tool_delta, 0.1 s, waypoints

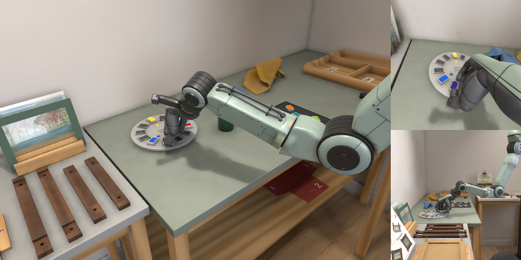R -113 506 763, -35 94 -6, -11 3 99, 16, tips 23 31 129, 23 81 130, 8 52 89, -13 48 79. Base. Camera 530, -2 53 85, 100 5 0

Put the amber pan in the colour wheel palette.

R498492490500499498499t500500500i501499500m500500500r500500500
